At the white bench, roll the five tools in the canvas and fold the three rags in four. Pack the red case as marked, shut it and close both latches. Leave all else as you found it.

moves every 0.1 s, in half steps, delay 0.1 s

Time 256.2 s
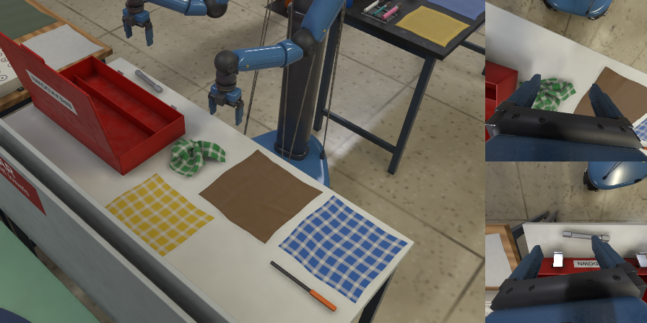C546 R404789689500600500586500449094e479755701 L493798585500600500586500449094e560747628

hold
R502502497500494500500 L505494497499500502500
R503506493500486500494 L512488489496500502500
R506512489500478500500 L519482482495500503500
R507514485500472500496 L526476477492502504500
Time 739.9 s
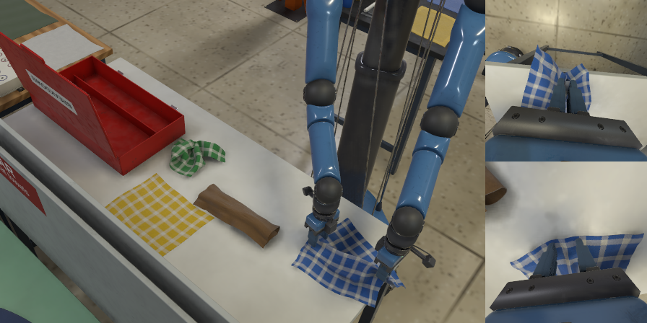C546 R567826478500600500578500562038e565744554 L606810437495600495429494430011e642733511

hold
hold
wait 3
R502502501
hold
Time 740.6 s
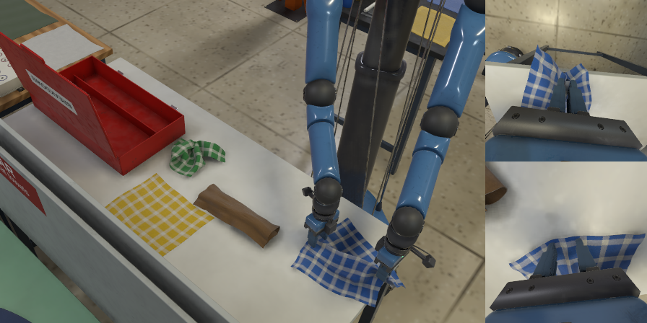C546 R567826477500600500578500563038e565744554 L606810437495600495429494430011e642733511

R500504500
R500504500500500500493
hold
R500504503500500500493
hold
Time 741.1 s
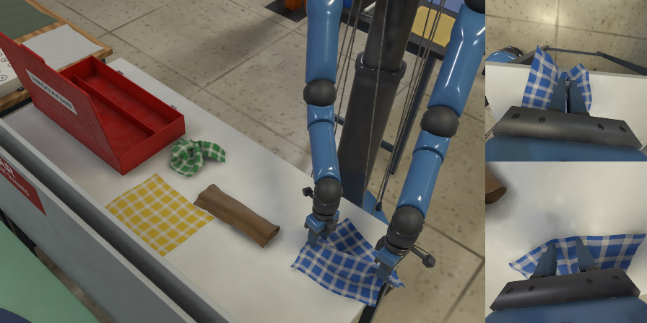C546 R567826477500600500578500562038e565744554 L606810437495600495429493430011e642733511

hold
hold
R500502500500500500495
R500504500
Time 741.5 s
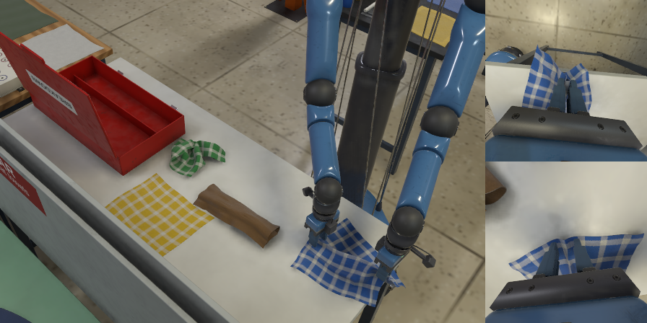C546 R567826478500600500578500562026e565744554 L606810437495600495429494430011e642733511

hold
hold
R499504502500500500494
hold
hold
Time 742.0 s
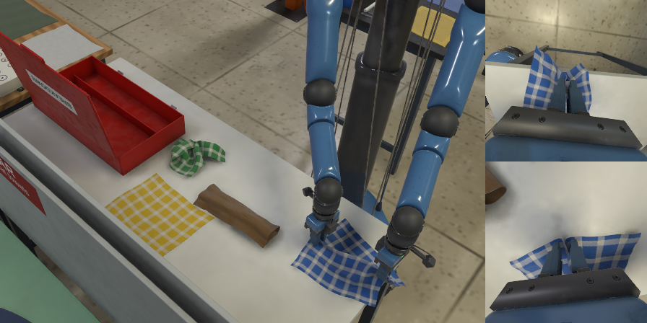C546 R567826477500600500578500562020e565744554 L606810437495600495429493430011e642733511

hold
R500504503500500500494
hold
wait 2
R500506500501500498496
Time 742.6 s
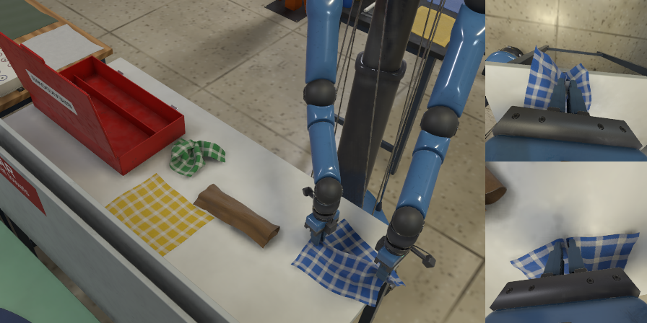C546 R567826477500600499578500562014e565744554 L606810437495600495429494430011e642733511

hold
hold
R500506503
R500506503500500500496
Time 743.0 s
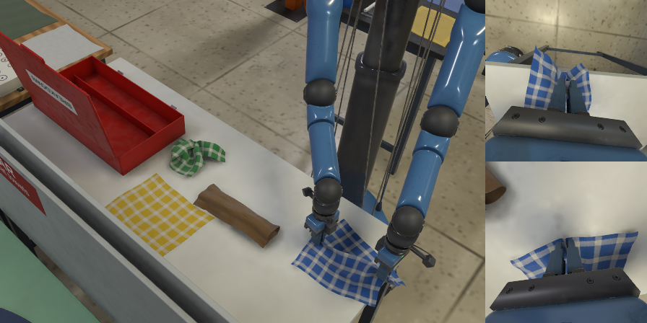C546 R567826477500600500578500562010e565744554 L606810437495600495429493430011e642733511

hold
R499504502500500500503
hold
R499504502500500500495
R499506502
hold
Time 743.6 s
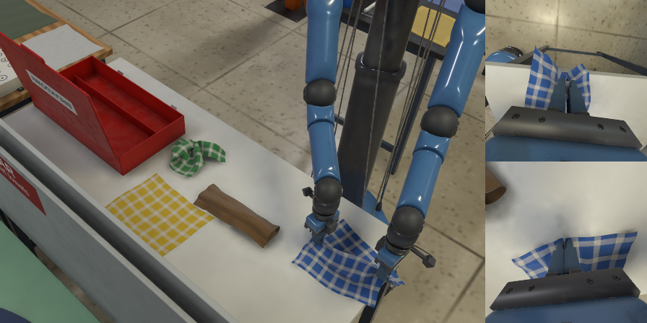C546 R567826477500600499578500562005e565744554 L606810437495600495429494430011e642733511

hold
R500504503
hold
hold
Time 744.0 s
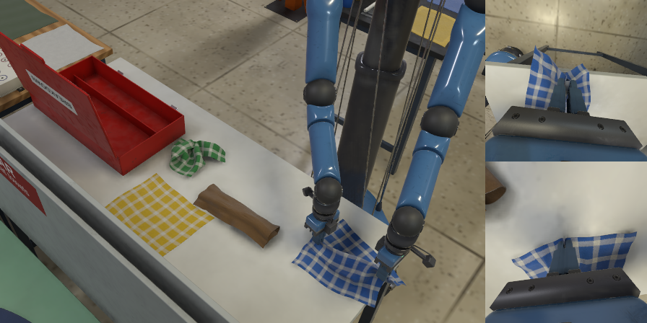C546 R567826477500600499578500562002e565744554 L606810437495600495429493430011e642733511

hold
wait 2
R498490506500498503500 L497496500
R495474509499496504500 L496492502499502502500
R494458511498496503500 L493490505
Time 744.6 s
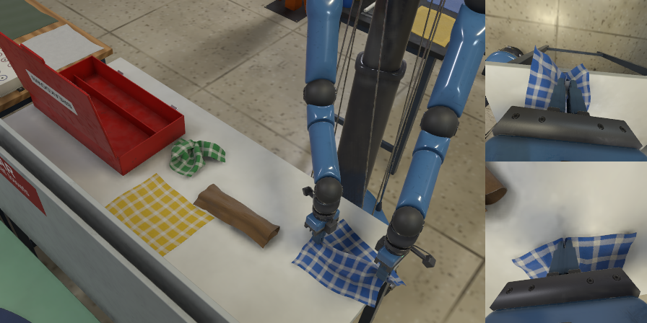C546 R566826478499600500578501563002e565745555 L606810437495600495429493430011e641733511

R492448514496496505500 L492486507499502502500
R490442515495496506500 L492486507499504502500
R493444515495494506500 L493486505498504503500
R492446514497496507500 L491484505498504503500
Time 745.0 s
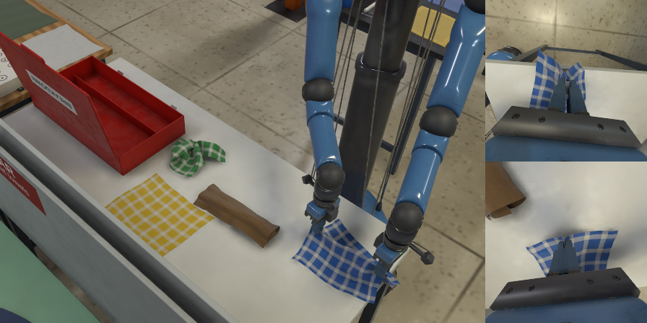C546 R565815481496600496576506565002e565748562 L604807438494600494427492432011e642734513

R490448515497500507500 L487482507498504503500
R488452521495506506500 L475472508495508506500
R485456529493512509500 L464462510494514508500
R482458532493514509500 L459458513493516509500
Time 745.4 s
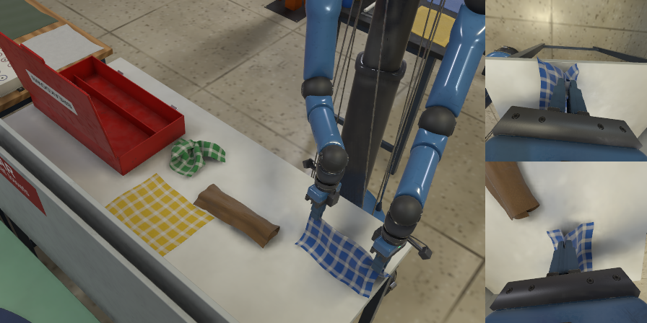C546 R563803484491599493575512565002e565750569 L601802440490599492425487435011e642737516

R482460532494516511500 L458458515493516509500
R482464532494518511500 L456462513494516511500
R484468533494518511500 L454466512494516511500
R485472532495516509500 L454472512495518509500
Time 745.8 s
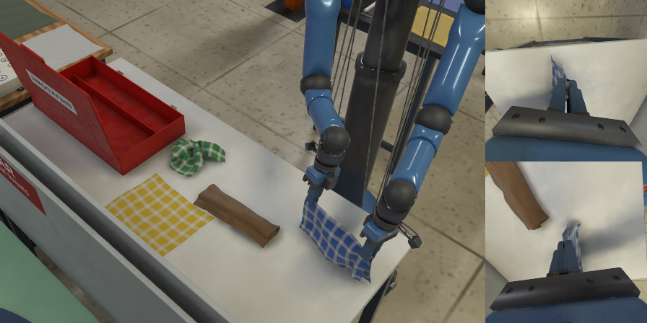C546 R559794492482598489581521554002e565753576 L591793443482598488419478446011e641738519

R485476529497516507500 L457476512497516507500
R487480523498514506500 L463480511497514507500
R491486518496510505500 L473486509496510505500
R494492511 L486492504
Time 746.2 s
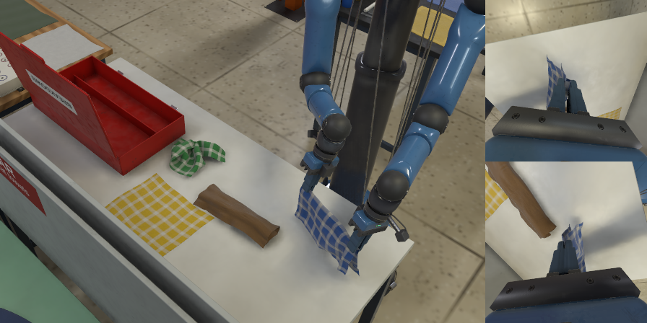C546 R555788498475596488586528543002e565754582 L582788445475596488414472457011e639738520

L496496502
hold
hold
hold
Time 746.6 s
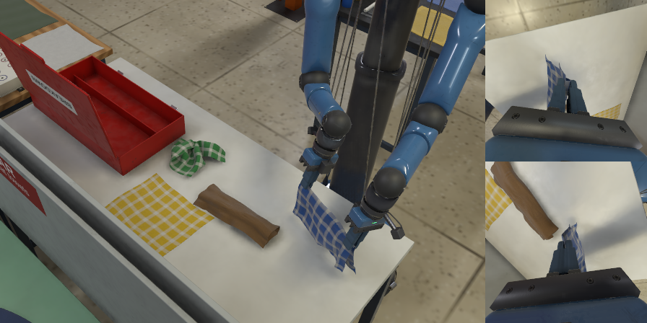C546 R555787499474596487586529541002e565754583 L580787446474596487414471459011e638738520

hold
hold
L502498501
hold
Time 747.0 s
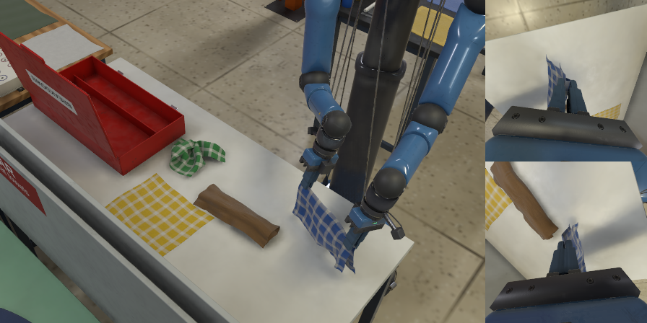C546 R555787499474596487586529541002e565754583 L580787446474596487414471459011e638738520

hold
hold
hold
hold
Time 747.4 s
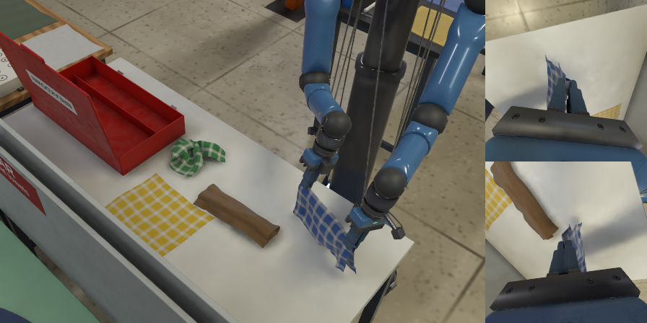C546 R555787499474596487586529541002e565754583 L580787446474596487414471459011e638738521

hold
hold
R497508495500500503500 L498510496499500502500
R492520488498498506500 L496522492498498506500
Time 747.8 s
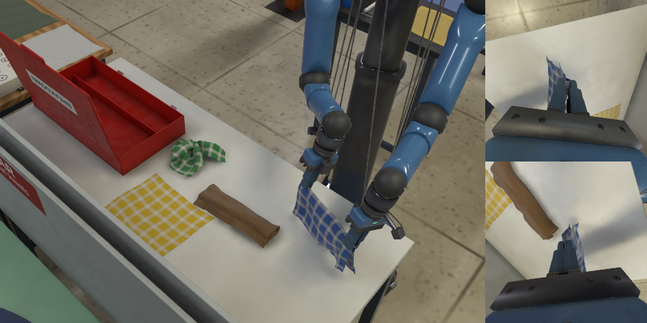C546 R555787499474596487586529541002e565754583 L580787446474596487414471459011e638738521

R490528484497496507500 L497530490497496507500
R493532487497496507500 L500536490497496507500
R504534498495496506500 L510538500497496507500
R518534509495498506500 L520536511497498507500
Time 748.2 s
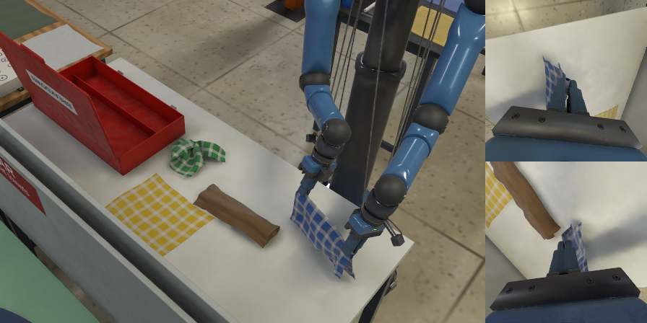C546 R553793496469594485584534543002e565754583 L580793444470594485416466457011e639739521

R526532516497500507500 L524532514495500506500
R527530514497500507500 L527530514495500506500
R527532514495500506500 L529530515497500507500
R529530515496500505500 L529530515497500507500
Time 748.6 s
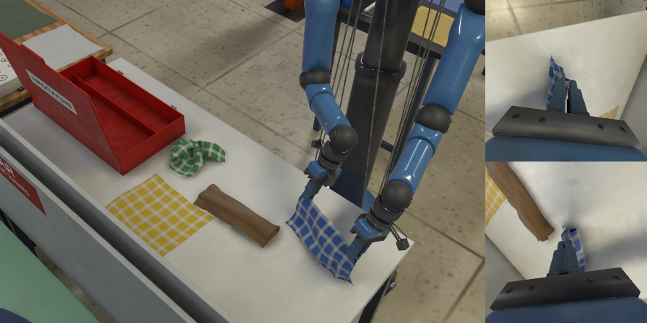C546 R558801499464592482581540542002e566755587 L585801446465592482418460458011e645744526

R529528515498500506500 L529530515496500505500
R527528517498500506500 L527528514498500506500
R527530517496500505500 L529528515497500507500
R529528515495500506500 L530530517495500506500
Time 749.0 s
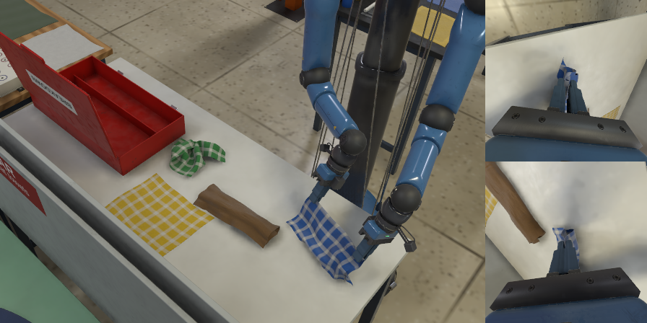C546 R564808502460590480579545541002e566755591 L591808449460589480421455459011e650748533

R530528514497500507500 L529528515495500506500
R529528515498500506500 L529528515497500507500
R529530515496500505500 L529530515498500506500
R529530515496500505500 L529530515498500506500
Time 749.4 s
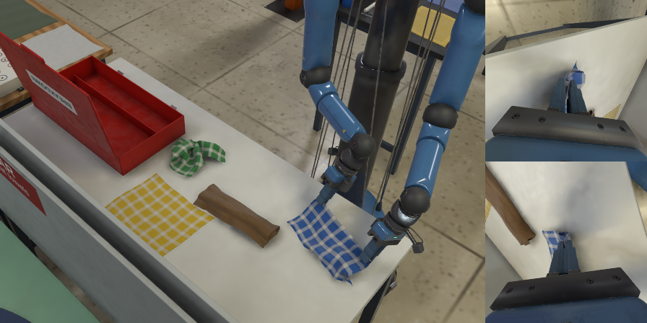C546 R570814505456587478577550540002e567755592 L598814453455586477423450460011e655751539

R529528515498500506500 L529528515498500506500
R529526515497500507500 L529528515495500506500
R529524515495500506500 L529524515495500506500
R529520515496500505500 L529520515498500506500
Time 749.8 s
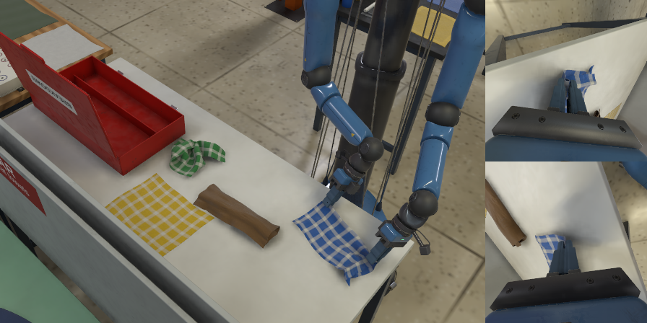C546 R577821509451584476574555538002e568755592 L604821456451584475426445462011e659753544

R526514513499500504500 L524514512499500504500
R518510509 L518510509498500503500
R509506505499500502500 L509506505
hold
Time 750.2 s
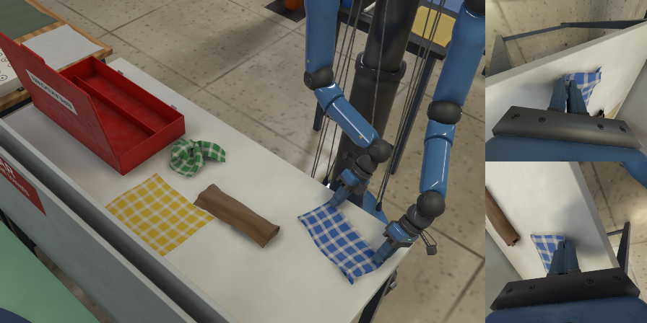C546 R582824511448582474573558538002e569755590 L609824459448581473428442463011e662754548

hold
hold
R499500502500500500514 L500498500500500500511
hold
hold
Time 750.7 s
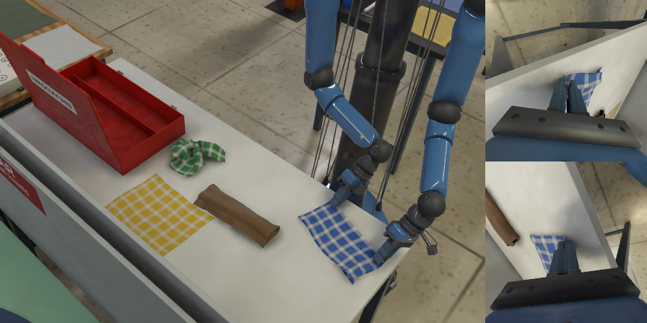C546 R582825512448581474572558537002e569755591 L610825459448581473428442463011e662754548

hold
hold
hold
hold
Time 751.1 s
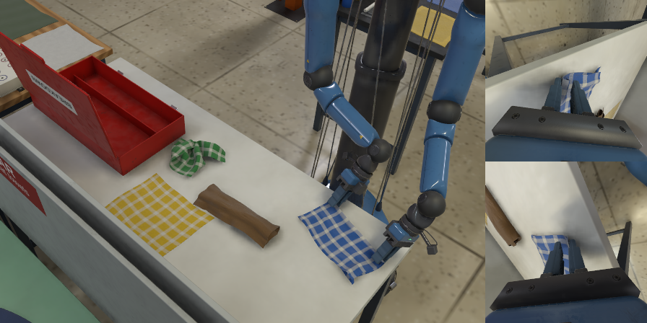C546 R582824511448581473572559537015e569755591 L609824459448581473428441463021e662754548

hold
R511496506502498497503 L509498507501500498500
R518490509502498497507 L517492511502500497500
R524482512502500497500 L523482513502500497500
R526476513504500495500 L524476514502500497500
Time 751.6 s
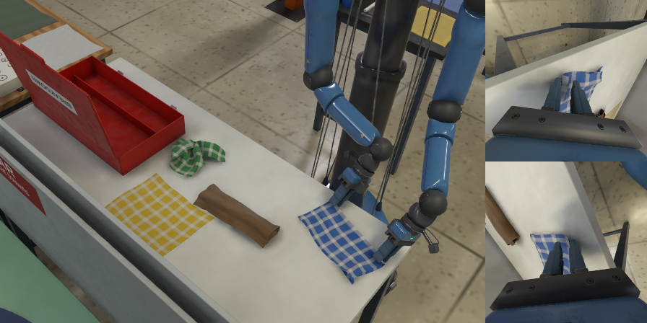C546 R584823512449582474572558538016e569755591 L611823460449582473427442462022e663754550

R518468509505498491500 L517470511506498492500
R508466506504500488500 L508466506507498488500
R503464502506500487500 L503464502506500487500
R503464500508500486500 L502464501507500485500
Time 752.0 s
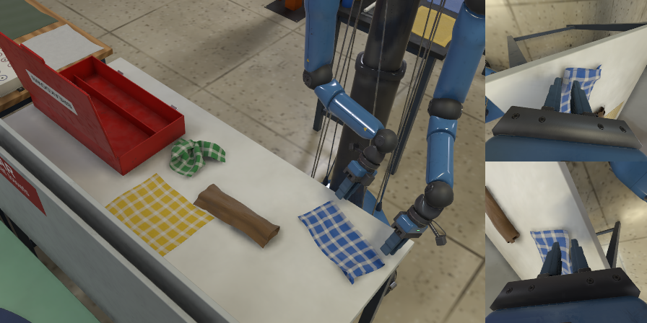C546 R588817515454586476576552540022e568755593 L615817463454585476425448460022e663754553

R503470500506500489500 L502470501507500488500
R502480501503500493500 L503480500505500494500
R502490501 L502490501502500497500
hold
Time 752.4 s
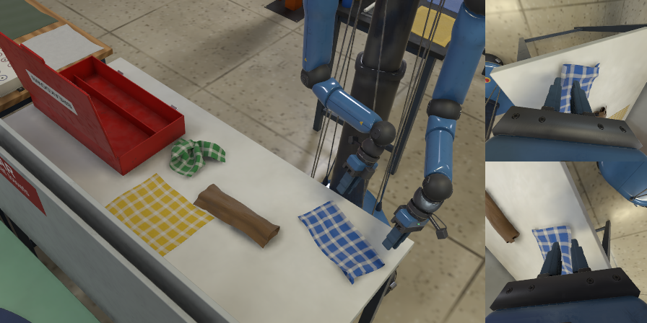C546 R589810515462590480580543542022e567755594 L616810463461590480421456458022e662754551

hold
L500500500
R498500499501498498503 L500500500500500500503
R492498491502492497500 L499498504502494497500
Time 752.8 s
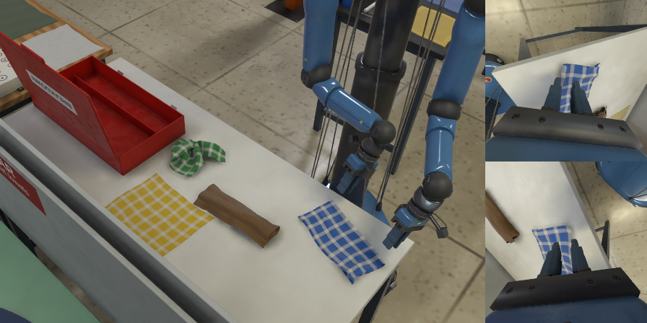C546 R589810515462590480580543543022e567755594 L616810463462590480420457457022e662754551

R481494482504486495505 L498494509504484495506
R473492473507478495500 L497492513505476494500
R469490468506472492504 L496490515507472491503
R466490465507470491500 L496490515509472492500
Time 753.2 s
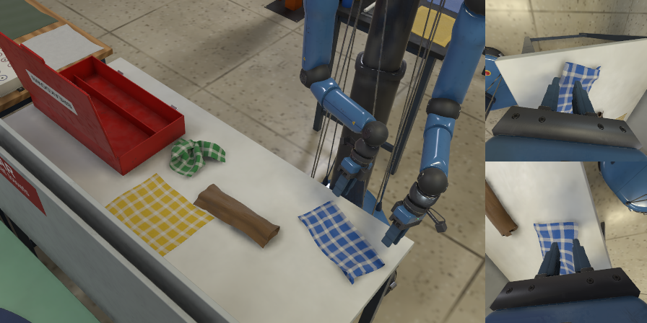C546 R584809510469593479575538555031e567755594 L615809465468592479425462445030e662754552

R466492465507470491503 L498490516509470492504
R467490464506470492500 L499492517507470491500
R469490465508470493503 L496492517507470491503
R471492466508470493500 L493492518509470492500
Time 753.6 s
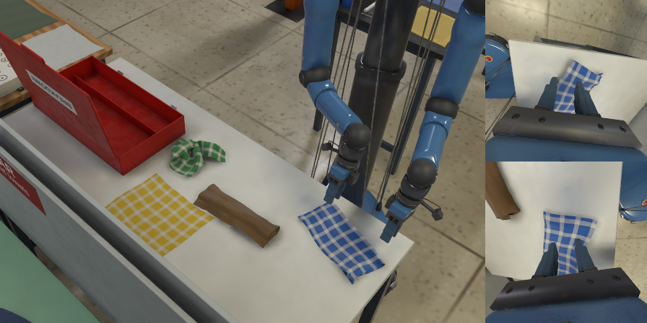C546 R577807502480596479562529573037e566755592 L615807469480596478438471427037e661754553

R473494466508470493503 L492494517508470493503
R479498468508468496500 L489498517509470495500
R485500468508468496503 L483500518510470497500
R488502467510470497500 L483502518510470497500
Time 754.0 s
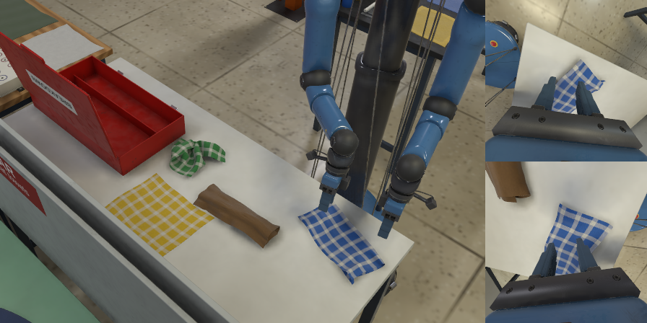C546 R571806495490598481544521587043e566754585 L613806472489598481456479413040e659754552

R489502466508470499503 L483504518510470497505
R489500466507468498500 L483502518508470496500
R488500467508468496500 L483500518507468498503
R487502469510470497500 L482502519508468499500
